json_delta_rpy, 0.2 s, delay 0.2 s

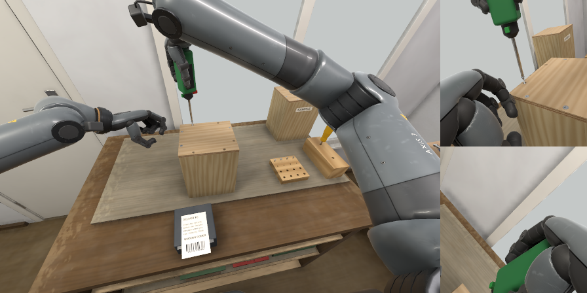R 597 34 408, 4 -1 -100, 95 30 4, 35, tips 9 20 122, 26 69 124, 6 74 124, -15 76 121. L 537 125 254, -2 -46 -89, -81 52 -25, 8, tips 17 -30 107, 25 -64 109, 6 -44 75, -13 -40 66. Base. Head -8 43. Camera 129 -11 575, 73 -10 -68, -14 -99 0

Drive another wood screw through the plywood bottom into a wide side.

{"right": {"grip": 0.21}}
